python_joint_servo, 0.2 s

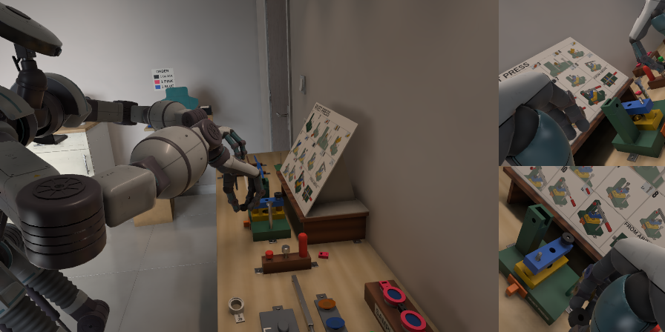R joints 99 52 -81 120 52 -70 54, 680 -113 139, -1 0 -100, 95 31 -1, 19, tips 21 35 153, 34 74 155, 9 74 154. L joints 67 73 -52 122 73 -24 3, 671 220 177, 36 -34 -87, -64 59 -49, 54, tips 22 -21 153, 34 -95 155, 9 -95 154. Torso joints 471. Base. Camera 627 -1089 580, 7 95 -31, 99 -10 -6
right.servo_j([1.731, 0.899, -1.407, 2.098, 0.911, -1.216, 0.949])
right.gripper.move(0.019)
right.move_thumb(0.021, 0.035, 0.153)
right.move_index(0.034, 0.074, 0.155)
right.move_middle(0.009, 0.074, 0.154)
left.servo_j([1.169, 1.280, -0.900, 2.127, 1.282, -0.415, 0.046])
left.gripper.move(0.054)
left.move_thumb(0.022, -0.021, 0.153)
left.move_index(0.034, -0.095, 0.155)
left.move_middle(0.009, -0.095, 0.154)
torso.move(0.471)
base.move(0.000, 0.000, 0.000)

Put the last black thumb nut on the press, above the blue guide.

right.servo_j([1.747, 0.791, -1.405, 2.043, 0.897, -1.249, 0.976])
right.gripper.move(0.004)
right.move_thumb(0.022, 0.047, 0.151)
right.move_index(0.033, 0.068, 0.153)
right.move_middle(0.008, 0.070, 0.153)
left.servo_j([1.168, 1.281, -0.900, 2.127, 1.284, -0.413, 0.045])
left.move_index(0.034, -0.096, 0.155)
